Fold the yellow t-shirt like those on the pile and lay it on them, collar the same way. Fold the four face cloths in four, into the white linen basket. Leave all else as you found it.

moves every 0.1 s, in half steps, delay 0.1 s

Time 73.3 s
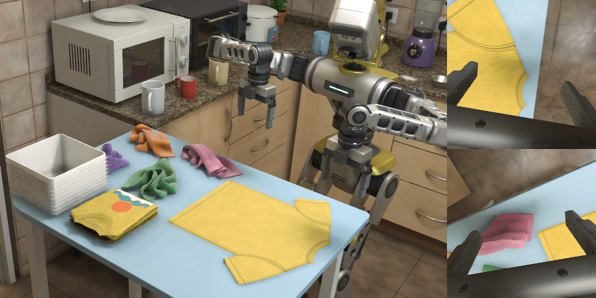C527 R532683665500600500569500428110e502645728 L586689580500600500569500428110e656651589

hold
B501500496
B502500487
B504500473
L497500500 B506500460
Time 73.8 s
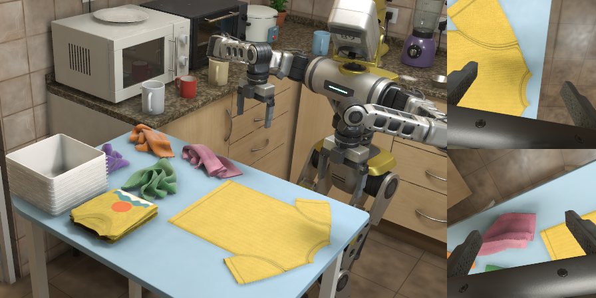C527 R531682666500600500568500427110e502645730 L584689580500600500568500427110e654651589

R499500502 B508500448
L497500500 B510499438
R499500502 L499500502 B511499431
B512499426
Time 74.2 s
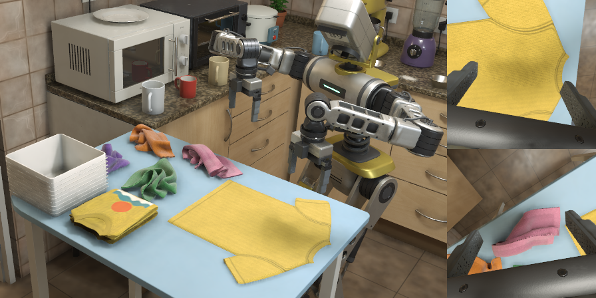C527 R521682679500600500555500416110e504645745 L559689586500600500555500416110e633651583

R499500502 L499500502 B512499424
B512499424
B512499426
B511500431
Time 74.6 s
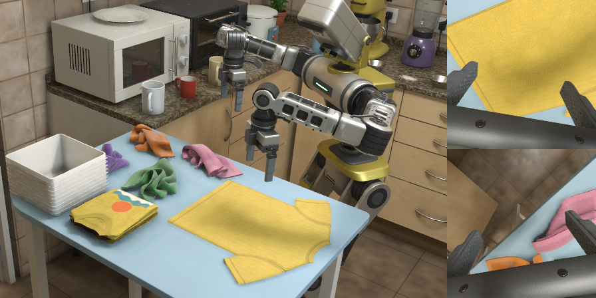C527 R512683700500600500535500406110e510645767 L528689600500600500535500406110e600651581

B509500439
L501500498 B508500449
B506499460
L501500498 B504500473
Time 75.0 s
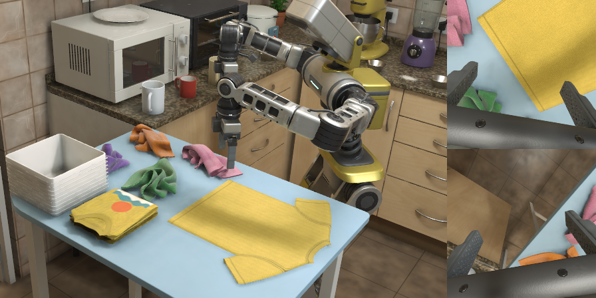C527 R509682716500600500518500402110e519645784 L507689615500600500518500402110e573651584

R501500498 B502500487
R501500496 L504500495 B501500501
B502500513
B504500525
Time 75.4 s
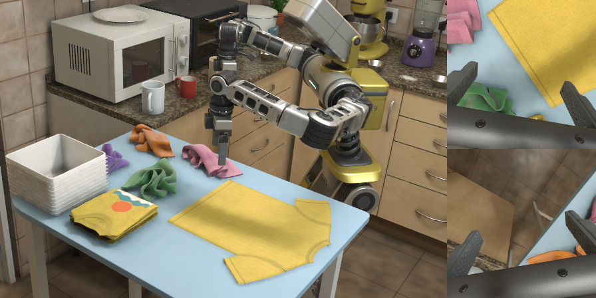C527 R508683718500600500515500401110e521645788 L504689617500600500516500401110e566651586

B506500536
R500500497 L501500498 B507500546
B508501555
B510501563
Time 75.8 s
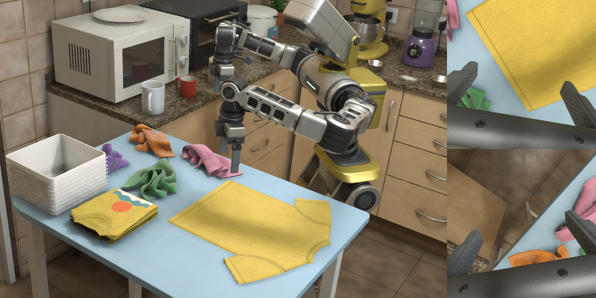C527 R505683708500600500525500403110e511645778 L511689608500600500525500403110e576651582

L501500498 B511501570
B512500576
B512500579
B512501580
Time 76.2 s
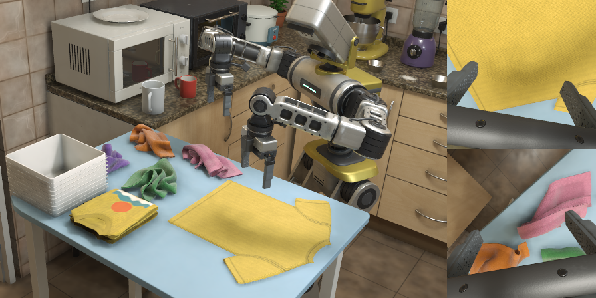C527 R503683683500600500546500411110e494645756 L532689586500600500546500411110e598651576

B512501580
R501500498 B512501578
B511501575
B511501569
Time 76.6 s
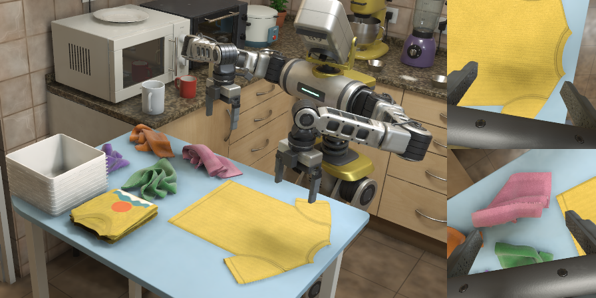C527 R506683657500600500566500425110e481645726 L557689570500600500566500425110e624651576

B510501562
R499500502 B508500554
B506500545
L499500502 B505500534
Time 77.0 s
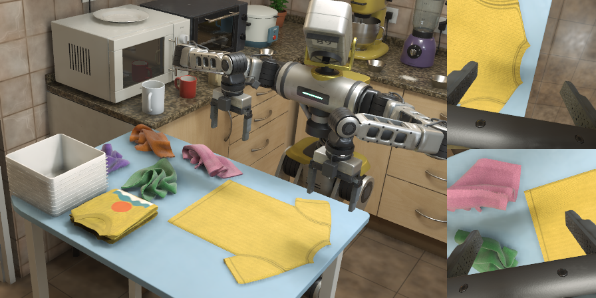C527 R511683641500600500577500436110e475645701 L576689563500600500577500436110e644651580

B504500522
R499500502 B502500511
L497500500
hold
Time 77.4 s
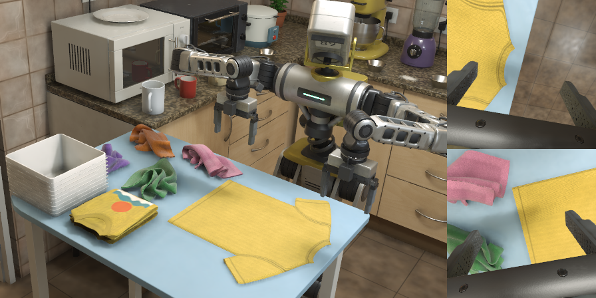C527 R515683634500600500582500442110e474645691 L585689560500600500582500442110e651651583

hold
L500500500
hold
hold
R500500500500508500496 L500500510500492500496
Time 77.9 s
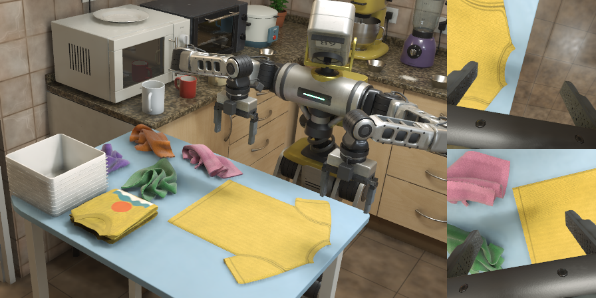C527 R515683634500600500582500442110e474645691 L584689561500600500582500442110e651651583

R500500500500516500490 L498500522500484500490
R499502502500526500500 L497502533500474500500
R497504500500532500494 L496502540500468500494
R497506500500534500500 L495504542500466500500
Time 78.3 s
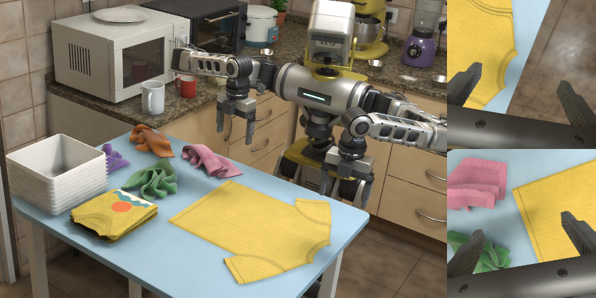C527 R515683634500600500575500433100e474645691 L584689565500600500587500451100e652651583

R497506500500534500493 L495506542500466500493
R499508502500534500500 L496508540500466500500
R499510502500536500494 L497508542502466501494
R499514502500536500500 L497508539502466501500
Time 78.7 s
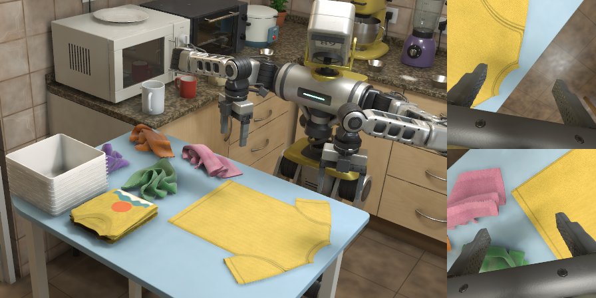C527 R514684634500600500553500415081e474645692 L583691575500600499597500478081e653651583

R498516499500534500493 L497510539500466500493
R497516500500534500500 L497512539501464498500
R499518502500534500494 L497514539501464498494
R499520502500534500500 L497516536500466500500
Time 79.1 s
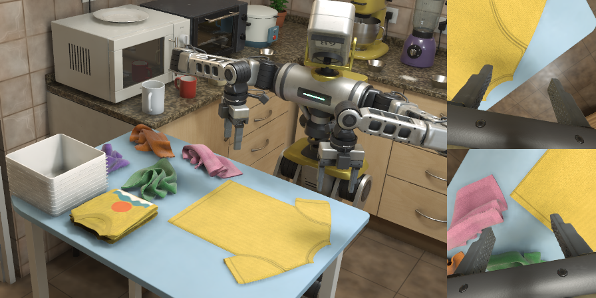C527 R514688634500600500529500404068e473646692 L582693583500600500600500504068e653651584

R499522502500534500494e499500504 L497516536500466500494e503496500
R497522500500534500500e498498506 L498518534502466501500e502496501
R498522499500536500493 L497518536502466501493
R500526500500536500500 L498520534500466500500
